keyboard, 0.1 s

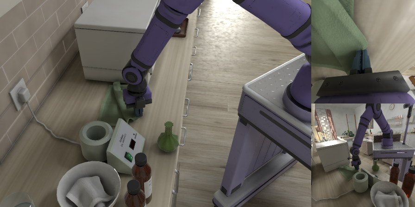R -67 755 797, 0 100 0, 95 0 32, 3. Camera 772, 0 67 74, 100 0 0

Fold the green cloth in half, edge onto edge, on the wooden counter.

> a1 r4 s1 x3
